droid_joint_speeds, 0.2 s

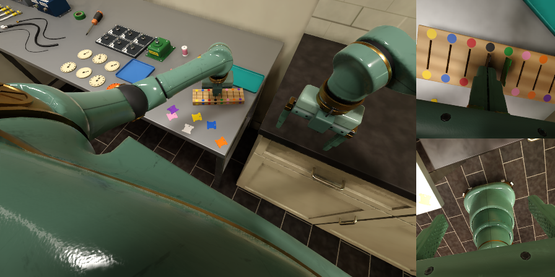R joints 101 19 -107 104 -112 89 -123, 405 -47 219, 0 0 -100, 0 -100 0, 110. L joints 40 26 -38 76 60 -105 93, 544 283 46, 21 15 -97, 56 -83 -1, 0. Torso joints 437. Camera 91 34 605, 40 25 -88, 53 -85 0

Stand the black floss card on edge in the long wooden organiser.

[0.00, 0.00, 0.00, 0.01, 0.00, 0.00, 0.01, 0.00, 0.00, 0.00, 0.00, 0.00, 0.00, 0.00, 0.00, 0.88, 0.000]
